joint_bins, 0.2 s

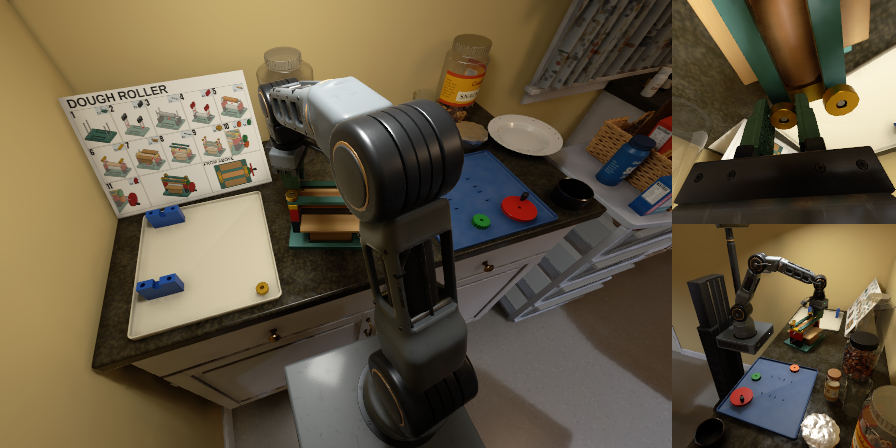R joints -9 21 92 0 68 129, 523 73 142, 0 0 -100, -87 50 0, 25. Torso joints 520. Base. Camera 12 142 602, 59 -20 -78, -32 -95 0

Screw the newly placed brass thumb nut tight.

128 128 128 128 128 133 0 128 128 128 128
